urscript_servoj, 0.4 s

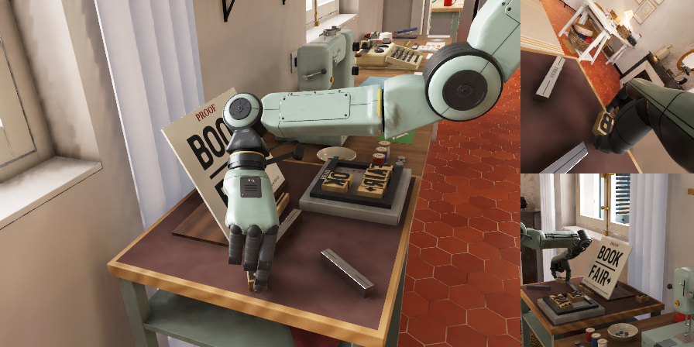R joints 4 26 59 43 -95 -113, 595 102 25, 10 14 -99, -29 95 11, 37, tips 19 17 148, 19 94 150, 8 53 89, -13 49 80. Torso joints 740. Base. Camera 452 657 484, 20 -88 -44, -98 -19 -6
servoj([0.0746, 0.4546, 1.0358, 0.7426, -1.6628, -1.9783])
rq_move(173)
set_thumb([0.019, 0.017, 0.148])
set_index([0.019, 0.094, 0.150])
set_middle([0.008, 0.053, 0.089])
set_ring([-0.013, 0.049, 0.080])
set_torso([0.740])
set_base([0.000, 0.000, 0.0000])

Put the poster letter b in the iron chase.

servoj([0.0759, 0.4583, 1.0154, 0.7445, -1.6485, -1.9927])
rq_move(172)
set_thumb([0.020, 0.018, 0.148])
set_ring([-0.013, 0.049, 0.079])
